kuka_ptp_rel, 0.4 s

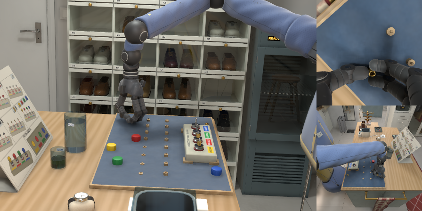R joints 115 44 -127 99 -69 14 0, 789 -349 21, 0 0 -100, -80 60 0, 0, tips 0 -12 158, 15 9 160, -15 9 160. Torso joints 637. Camera 563 1376 610, 6 -96 -29, -100 -8 4

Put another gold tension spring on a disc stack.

PTP_REL {A1 2.96, A2 1.00, A3 2.22, A4 5.21, A5 -2.97, A6 0.83, A7 3.79}
